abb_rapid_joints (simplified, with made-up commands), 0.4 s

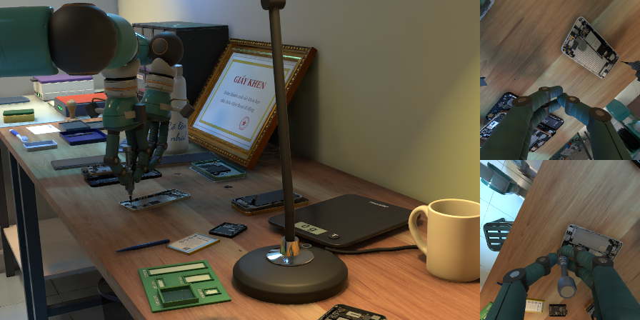R joints 107 57 -77 104 90 -84 34, 500 -117 72, 0 0 -100, 80 59 0, 4, tips 0 -11 145, 12 10 146, -12 11 146. L joints 108 27 -70 47 -81 95 -95, 581 20 56, -28 -12 -95, -70 -65 29, 0, tips 0 4 144, 12 -4 146, -12 -5 146. Torso joints 382. Base. Camera 172 -1256 391, 43 87 -25, 90 -45 -2
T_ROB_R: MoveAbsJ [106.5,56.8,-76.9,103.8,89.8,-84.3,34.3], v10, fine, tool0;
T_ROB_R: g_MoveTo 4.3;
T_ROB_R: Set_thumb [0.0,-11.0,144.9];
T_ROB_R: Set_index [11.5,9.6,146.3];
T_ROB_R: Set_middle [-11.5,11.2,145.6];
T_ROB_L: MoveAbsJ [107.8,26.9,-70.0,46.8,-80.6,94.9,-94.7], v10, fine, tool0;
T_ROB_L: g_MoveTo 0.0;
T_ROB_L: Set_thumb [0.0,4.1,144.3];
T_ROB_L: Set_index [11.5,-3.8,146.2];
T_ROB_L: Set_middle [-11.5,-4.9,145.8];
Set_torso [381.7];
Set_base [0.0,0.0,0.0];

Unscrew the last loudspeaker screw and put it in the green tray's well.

T_ROB_R: MoveAbsJ [106.3,56.1,-76.2,103.3,89.6,-85.0,66.8], v10, fine, tool0;
T_ROB_R: g_MoveTo 0.0;
T_ROB_R: Set_thumb [0.0,3.2,137.8];
T_ROB_R: Set_index [11.5,0.6,142.4];
T_ROB_R: Set_middle [-11.5,-2.7,139.6];
T_ROB_L: MoveAbsJ [107.9,26.9,-70.0,46.8,-80.6,94.9,-94.7], v10, fine, tool0;
T_ROB_L: Set_thumb [0.0,2.5,144.4];
T_ROB_L: Set_index [11.5,-1.6,146.0];
T_ROB_L: Set_middle [-11.5,-4.1,145.5];
Set_base [0.2,0.0,0.0];
